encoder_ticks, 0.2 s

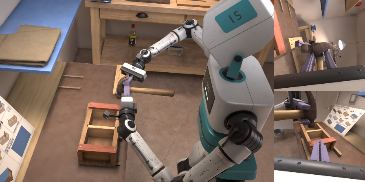R joints 80 72 -101 107 -17 22 -90, 521 -167 985, 47 81 -34, 87 -50 0, 3. L joints 41 19 -42 95 108 -45 32, 481 -120 1076, 7 -100 0, 0 0 100, 32. Torso joints 370. Base. Camera 446 923 1974, -1 -75 -66, -100 -4 6
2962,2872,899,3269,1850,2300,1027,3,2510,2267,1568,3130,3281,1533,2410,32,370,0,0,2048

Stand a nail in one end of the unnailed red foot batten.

2962,2863,891,3302,1836,2256,1041,4,2510,2268,1568,3131,3282,1534,2411,1,370,0,0,2048
